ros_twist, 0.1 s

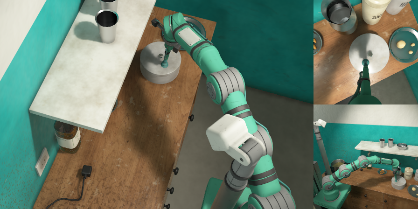R 668 500 79, 11 10 -99, 96 -28 8, 0. Camera -495 279 1704, 51 10 -86, 28 -96 5

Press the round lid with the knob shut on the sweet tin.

twist: {linear: {x: 0.003, y: -0.003, z: -0.024}, angular: {x: 0.00, y: 0.00, z: 0.00}}
gripper: {position: 0.000}
